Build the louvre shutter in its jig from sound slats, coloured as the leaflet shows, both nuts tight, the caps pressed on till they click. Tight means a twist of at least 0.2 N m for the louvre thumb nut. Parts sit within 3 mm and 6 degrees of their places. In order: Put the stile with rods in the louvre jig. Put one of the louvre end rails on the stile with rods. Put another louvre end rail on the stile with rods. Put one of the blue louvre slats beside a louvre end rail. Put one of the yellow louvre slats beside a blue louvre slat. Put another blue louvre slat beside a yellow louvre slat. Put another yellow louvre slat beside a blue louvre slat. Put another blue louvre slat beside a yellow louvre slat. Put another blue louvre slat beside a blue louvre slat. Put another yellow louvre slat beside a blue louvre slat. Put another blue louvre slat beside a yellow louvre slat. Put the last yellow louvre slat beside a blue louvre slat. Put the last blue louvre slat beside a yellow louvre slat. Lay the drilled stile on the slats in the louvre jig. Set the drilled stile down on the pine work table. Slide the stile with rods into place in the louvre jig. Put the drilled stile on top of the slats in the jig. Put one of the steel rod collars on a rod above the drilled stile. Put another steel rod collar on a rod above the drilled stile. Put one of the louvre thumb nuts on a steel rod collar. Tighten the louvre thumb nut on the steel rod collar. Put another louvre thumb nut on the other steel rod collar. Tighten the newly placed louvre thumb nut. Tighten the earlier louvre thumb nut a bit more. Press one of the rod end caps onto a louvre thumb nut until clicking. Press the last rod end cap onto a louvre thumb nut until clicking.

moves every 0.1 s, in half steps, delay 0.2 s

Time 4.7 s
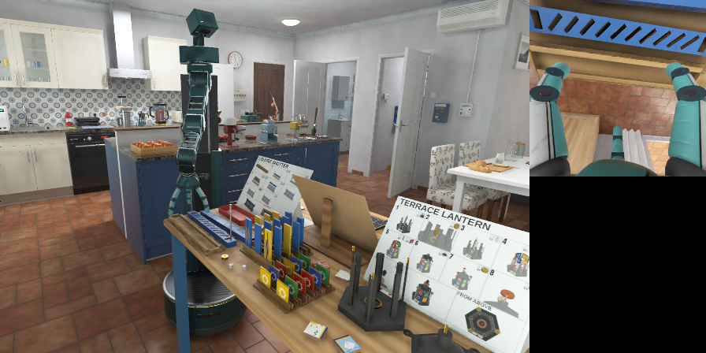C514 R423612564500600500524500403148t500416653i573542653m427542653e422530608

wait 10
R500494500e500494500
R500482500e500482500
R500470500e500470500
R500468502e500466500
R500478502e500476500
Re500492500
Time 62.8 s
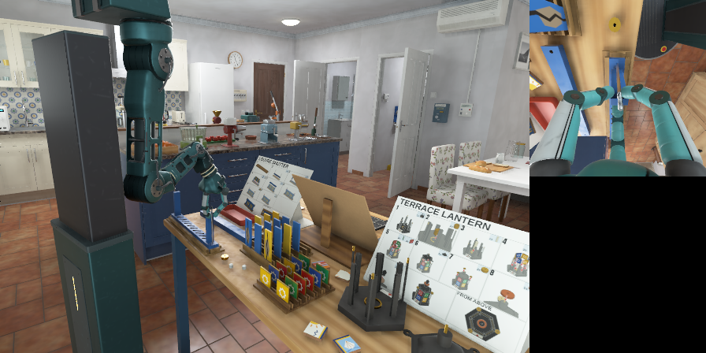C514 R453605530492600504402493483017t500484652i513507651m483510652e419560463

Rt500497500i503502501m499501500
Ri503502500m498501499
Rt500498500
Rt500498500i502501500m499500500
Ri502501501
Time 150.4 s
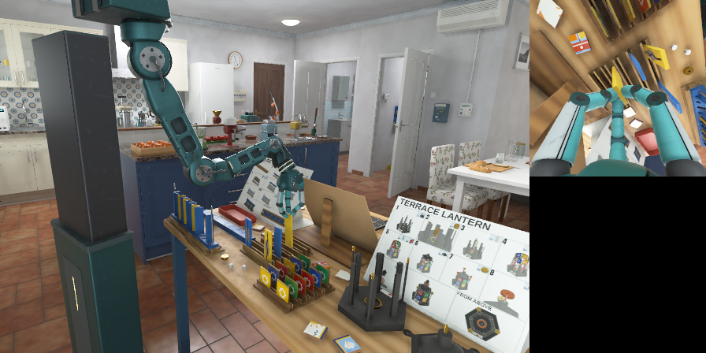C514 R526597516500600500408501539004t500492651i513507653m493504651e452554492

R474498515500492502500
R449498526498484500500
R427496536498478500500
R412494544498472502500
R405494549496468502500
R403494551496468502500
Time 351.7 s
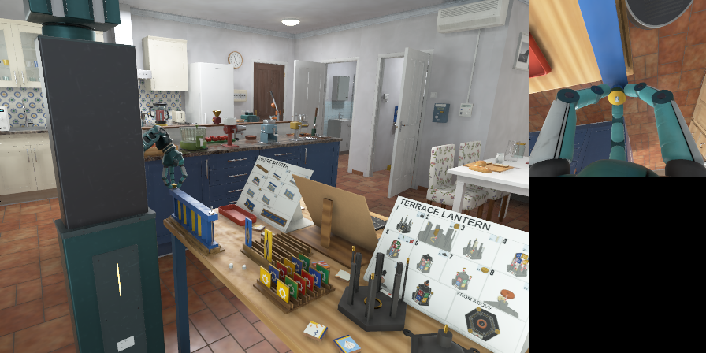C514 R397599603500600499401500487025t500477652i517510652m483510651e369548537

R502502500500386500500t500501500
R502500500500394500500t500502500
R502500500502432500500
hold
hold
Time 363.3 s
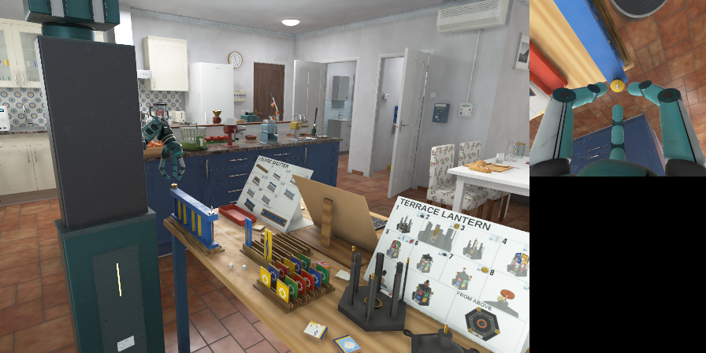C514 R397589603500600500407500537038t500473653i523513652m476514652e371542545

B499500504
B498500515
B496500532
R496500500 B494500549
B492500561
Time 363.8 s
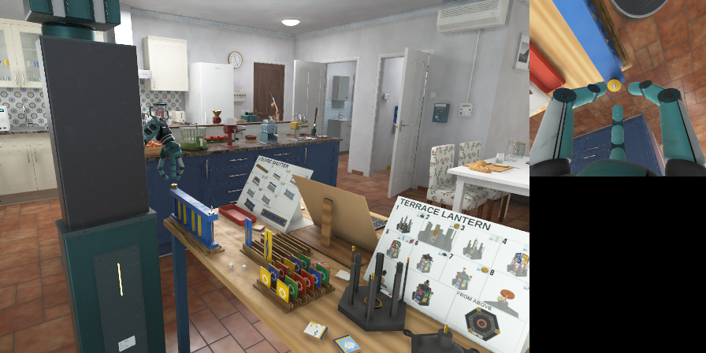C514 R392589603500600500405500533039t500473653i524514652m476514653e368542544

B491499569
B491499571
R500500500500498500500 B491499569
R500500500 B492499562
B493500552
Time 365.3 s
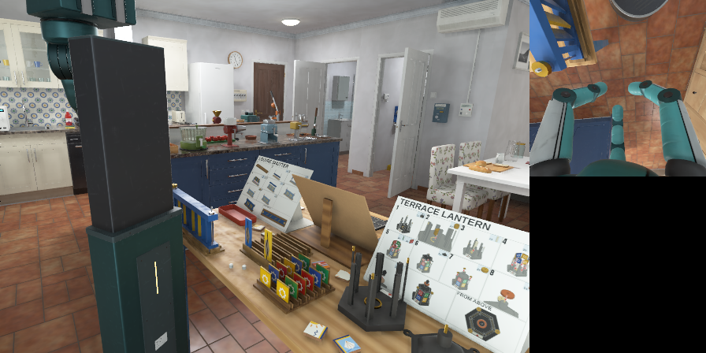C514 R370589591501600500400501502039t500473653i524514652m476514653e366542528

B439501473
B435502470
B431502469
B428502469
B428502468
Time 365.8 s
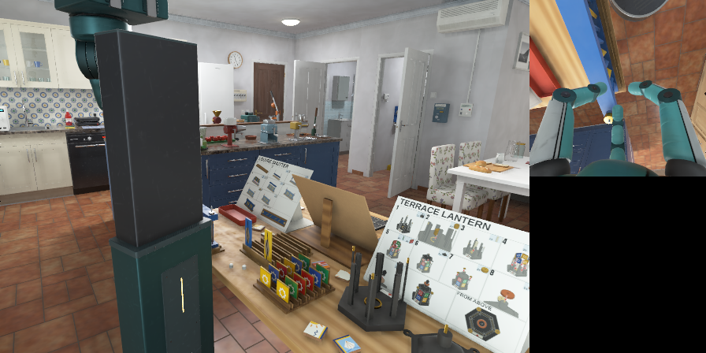C514 R411589576501600500401501512039t500473653i524514652m476514653e400542513

B428502468
R500500500 B428502468
B430502469
B434502470
B439502473
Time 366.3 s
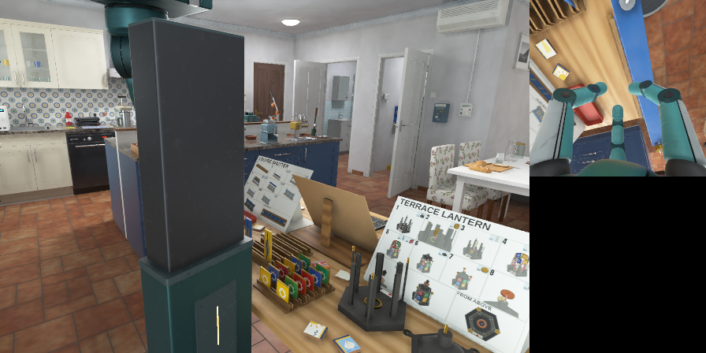C514 R456589552500600500403500524039t500473653i524514652m476514653e438542492

B443502476
B450501479
B456501482
R494500501 B465501485
B473501488
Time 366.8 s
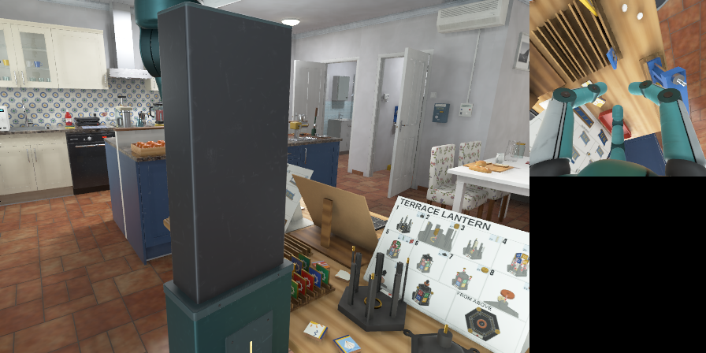C514 R488589531500600500405500532039t500473653i524514652m476514653e464542473

B482501493
B490500497
B497500497
B500500490
B500500480
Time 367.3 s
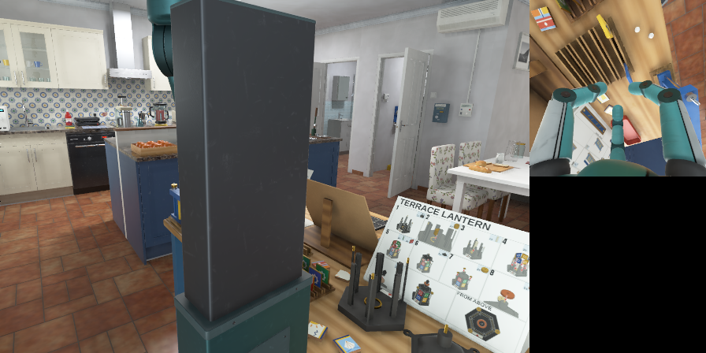C514 R497589524500600500406500535039t500473653i524514652m476514653e471542466

R502500500 B499500469
B498500460
R506500497 B497500451
B497501444
B497501437
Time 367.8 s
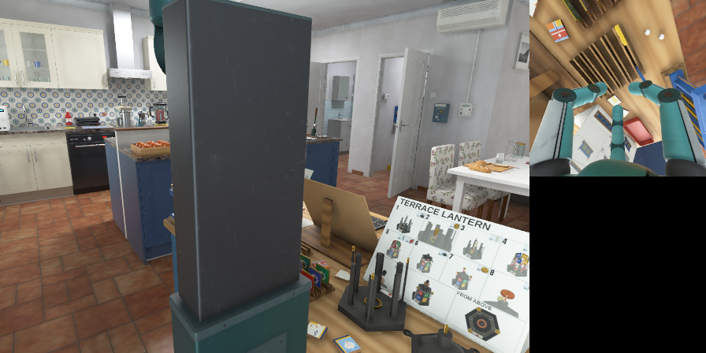C514 R512589521500600500411501545039t500473653i524514652m476514653e480542466

B497501432
R500500500 B496501426
B496501422
B496501419
B496501417
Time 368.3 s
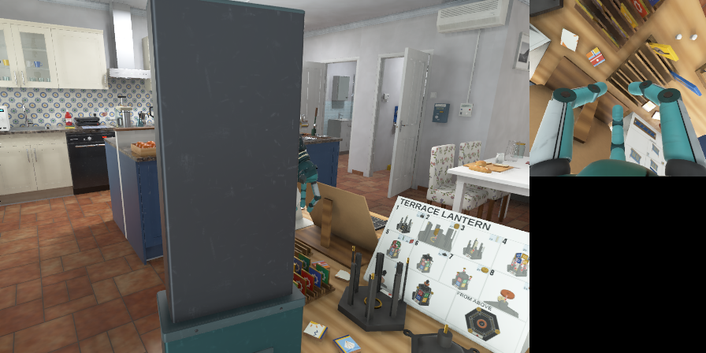C514 R543589507500600499425501566039t500473653i524514652m476514653e498542462

B496501416
B496501417
B496501418
B496501422
B497501425
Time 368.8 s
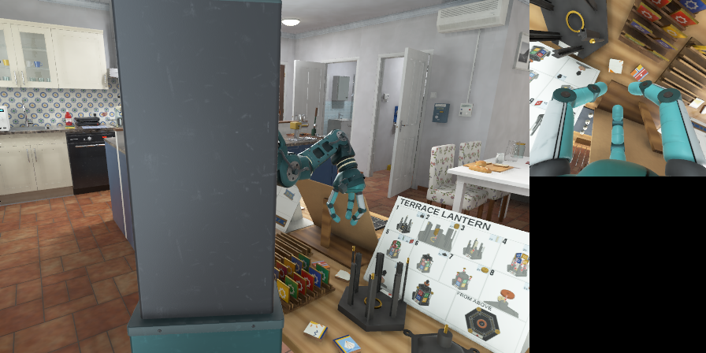C514 R574589480500600499449500586039t500473653i524514652m476514653e517542451

B497501431
B497501437
B497501444
B498501452
B499501461
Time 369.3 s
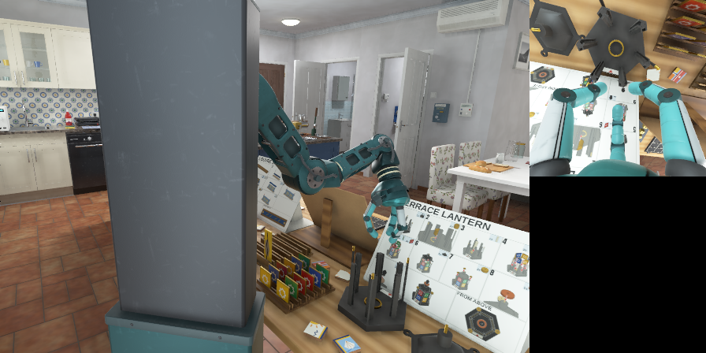C514 R592589452500600500471500596039t500473653i524514652m476514653e530542438

R500500502 B499501470
R500500504 B499501479
B500501489
R498500502
hold
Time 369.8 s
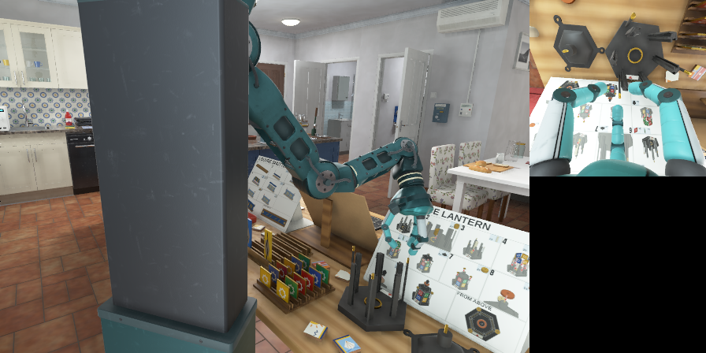C514 R597589440500600500481500598039t500473653i524514652m476514653e534542432

hold
hold
hold
R495500489 B500500500
R488500478
R479500459500502500500
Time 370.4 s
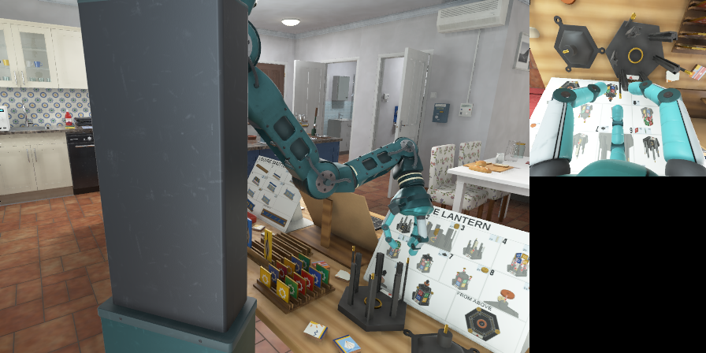C514 R597589441500600500481500598039t500473653i524514652m476514653e534543432

R471500442500504500500
R461500425
R456500414500504500500
R454500412500504500500
R454500412500504500500
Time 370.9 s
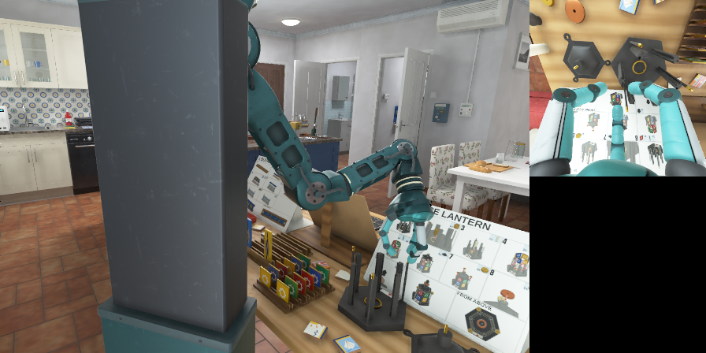C514 R590589426500600500483500599039t500473653i524514652m476514653e525550423

R454500412
R456500414500504502500
R459500423
R466500431498504500500
R476500451
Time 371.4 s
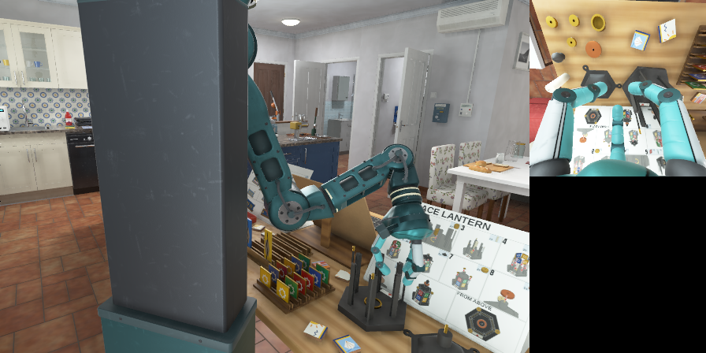C514 R578589403500600501487499599039t500473653i524514652m476514653e514556413

R483500470
hold
R498502498
hold
R500500500
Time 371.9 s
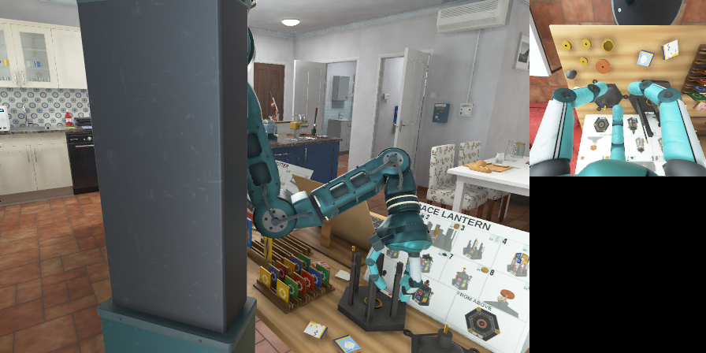C514 R573589394500600500488500599039t500473653i524514652m476514653e510557411

R500498502
R507494507500496500500
R518488516498492498500
R534478534495484495500
R548470550493476493500
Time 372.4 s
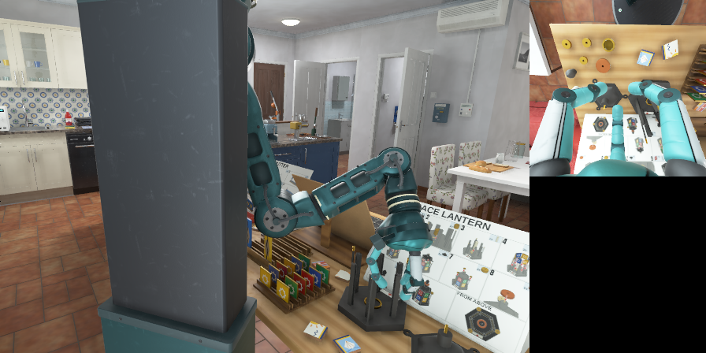C514 R575588396501600499485501599039t500473653i524514652m476514653e511557412

R559462559491468491500
R565458564491466491500
R567456566491466491500
R567456566491466491500
R567456564489466491500
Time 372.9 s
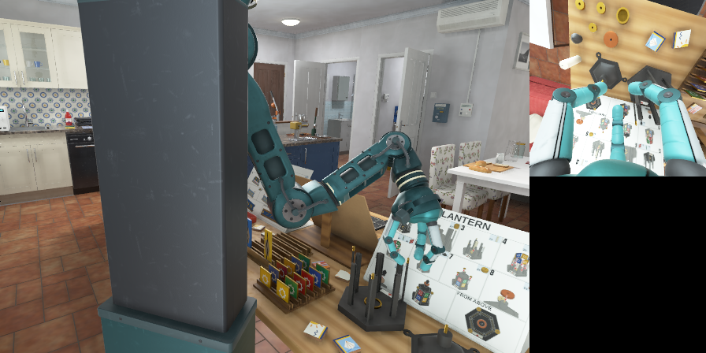C514 R590578411509599492460510591039t500473653i524514652m476514653e520553418

R565458564489466491500
R565458566491466489500
R565456566491466489500
R567456566491466489500
R567456564491466491500
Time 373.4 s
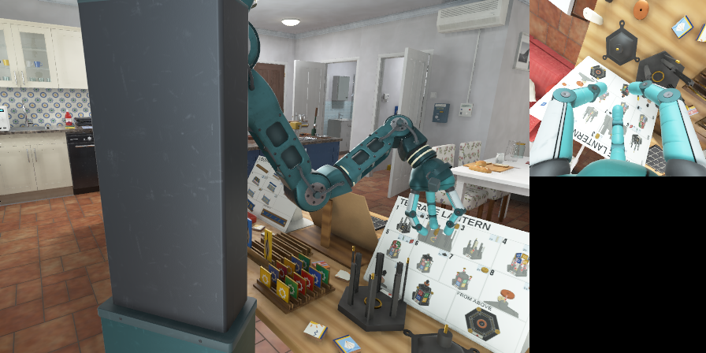C514 R608567428520597487435523573039t500473653i524514652m476514653e530546428

R565458564491466491500
R567456566491466489500
R565456564491466489500
R565456564491464489500
R565458564491464491500
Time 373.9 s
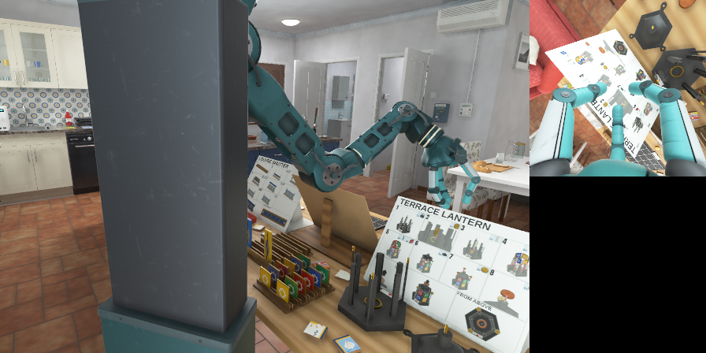C514 R626555445532594487419534547039t500473653i524514652m476514653e539537436

R567458564491466491500
R567456564491466489500
R567456564491466489500
R565456562491466489500
R565458562491466489500
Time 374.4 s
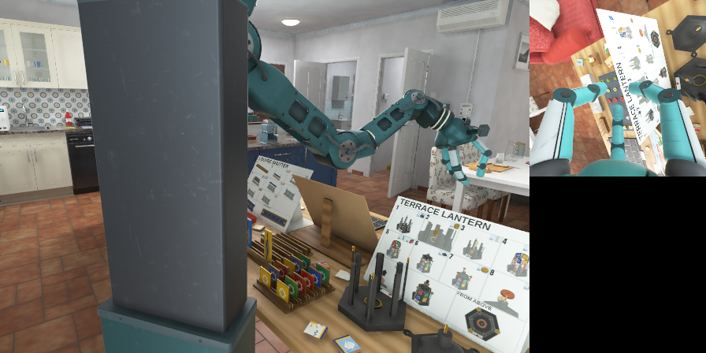C514 R643544462543590490412544517039t500473653i524514652m476514653e548524443

R561460560491468491500
R554464553493470491500
R540474539497478494500
R525484523498486496500
R513492510
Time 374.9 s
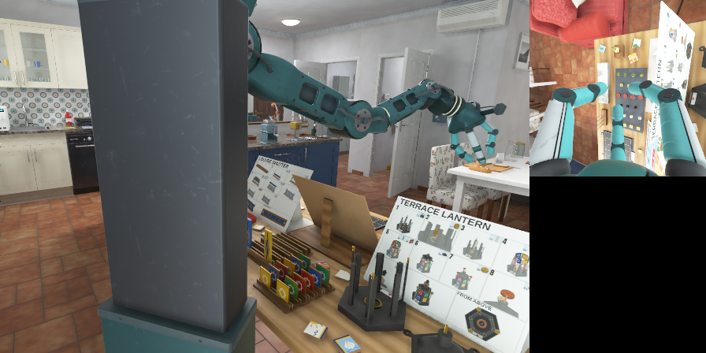C514 R658534477551586496414551490039t500473653i524514652m476514653e556507448

R504498500500498498500
hold
hold
R488504503500500502500
R471510505500500504500
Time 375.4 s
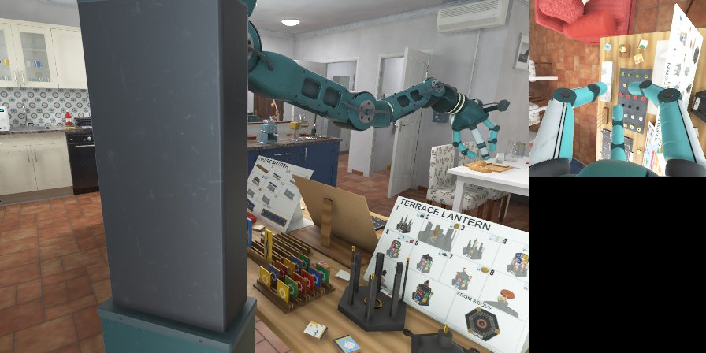C514 R660533478552585497415552487039t500473653i524514652m476514653e557504448

R447520508501502506500
R424528509501502510500
R406532511501502512500
R398534512500502514500
R396538512500504514500
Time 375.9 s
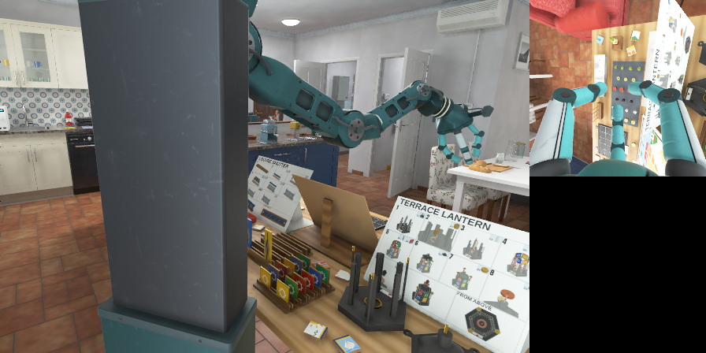C514 R645538480547588498412546488039t500473653i524514652m476514653e549519448

R398540512500504514500
R396540512502504514500
R396538512502502516500
R396538514500502516500
R396538514500504516500
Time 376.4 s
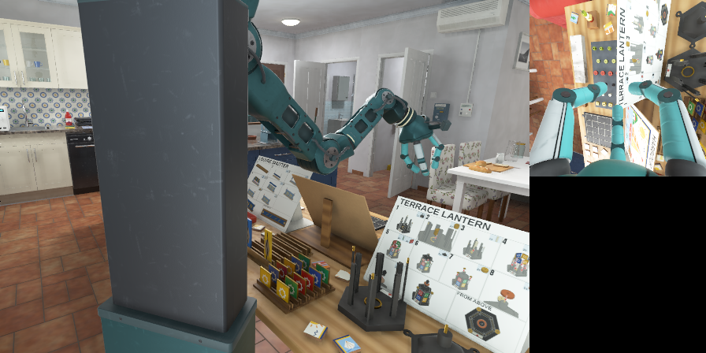C514 R617548483536593498407536491039t500473653i524514652m476514653e535534448

R398538514500504514500
R398538512500502514500
R396540512500502516500
R398538512500504516500
R398538514500504514500
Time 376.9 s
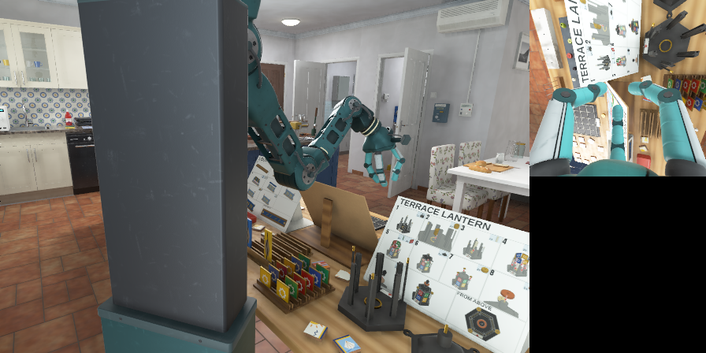C514 R590558486524597498403524493039t500473653i524514652m476514653e521544447

R398538514500504514500
R398538514502502514500
R398538512502502516500
R398538512500502516500
R398538512500502514500
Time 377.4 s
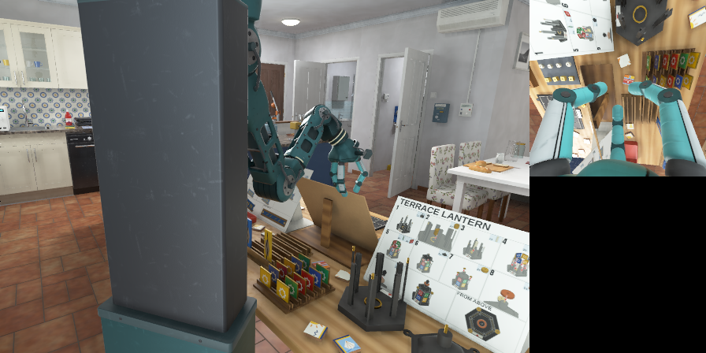C514 R562569490512599500401512496039t500473653i524514652m476514653e508551444

R404536511500502514500
R414532510501502512500
R437524509501502510500
R461514505
R484506502
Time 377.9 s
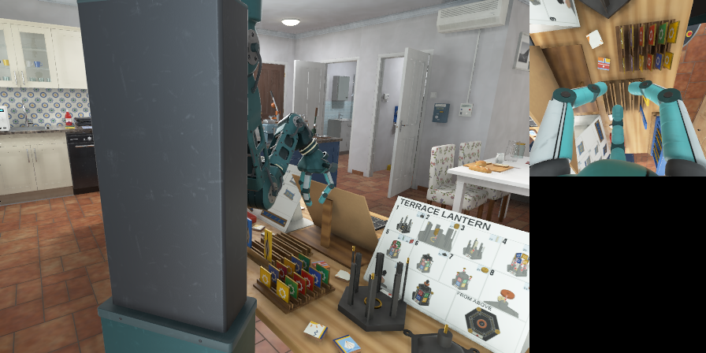C514 R539577492502600500400502498039t500473653i524514652m476514653e498554441

R496502502500500502500
hold
hold
hold
B499500506
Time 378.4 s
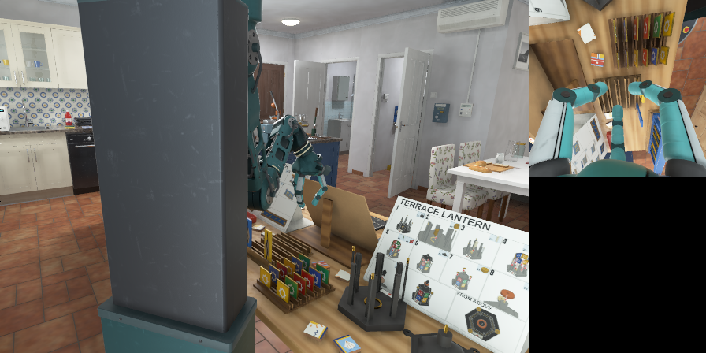C514 R537578493500600500400500498039t500473653i524514652m476514653e497555440

B498500516
B497500529
B495500540
R496500500 B494500550
B493500559
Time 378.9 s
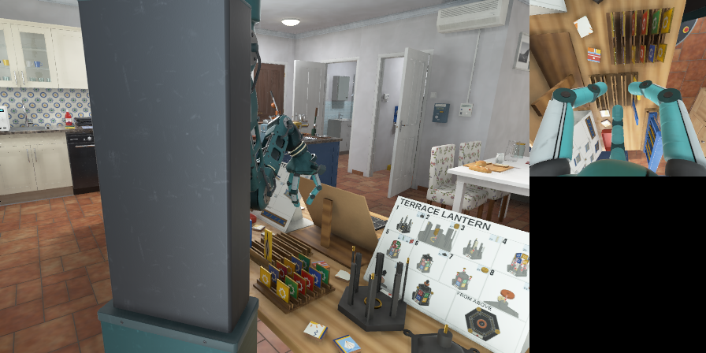C514 R529578496500600500400500491039t500473653i524514652m476514653e494555440

B492500567
B491499573
R500500500 B491499578
B490499581
B490499583
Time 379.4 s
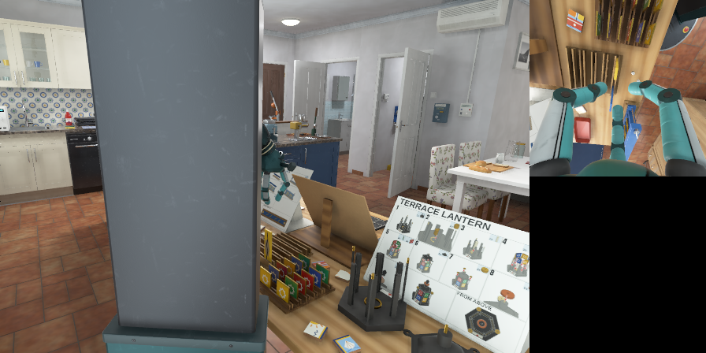C514 R501578500500600500406500467039t500473653i524514652m476514653e480555438

B490499582
B491499579
B491499575
B491499569
B492500561
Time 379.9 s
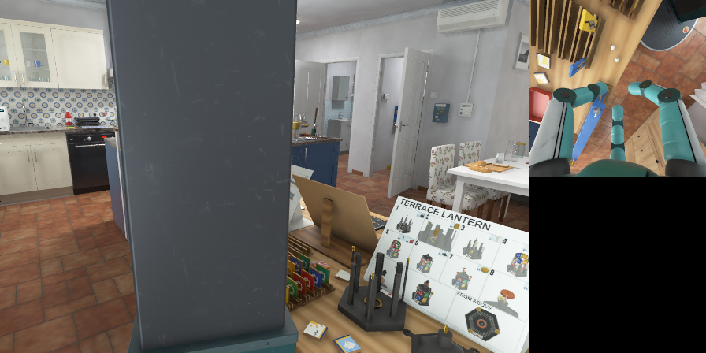C514 R468578497500600500419500441039t500473653i524514652m476514653e466555432

B494500553
B495500544
B496500533
R502500502 B497500521
B499500509
